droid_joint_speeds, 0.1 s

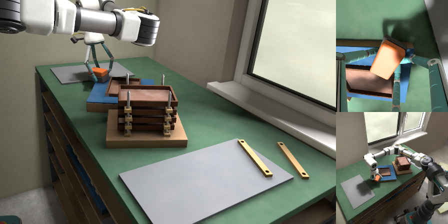R joints 69 68 -63 100 -105 107 -117, 462 -408 858, -13 -19 -97, 82 -58 1, 37, tips 0 -40 198, 7 16 194, -2 17 193. Torso joints 296. Base. Camera -739 -484 1290, 88 -17 -44, -15 -99 8

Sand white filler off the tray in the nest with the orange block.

[-0.08, 0.17, 0.01, 0.14, 0.04, -0.07, -0.01, 0.88, 0.000, 0.000, 0.000, 0.000, 0.000, 0.000, 0.008, -0.010, -0.005, 0.000, 0.000, 0.000, 0.00]
